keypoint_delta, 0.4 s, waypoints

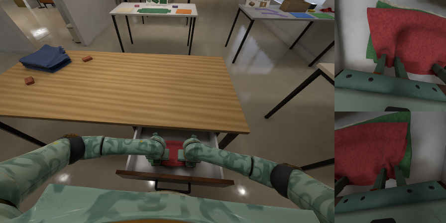R 107 694 187, 0 100 6, 100 0 -7, 24. L -44 694 197, 2 100 6, 100 -2 -8, 25. Base. Camera 1421, 0 80 60, 100 0 0

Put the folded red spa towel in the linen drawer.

R504502500490500500508500499 L496503501508500500491499501 B500500500
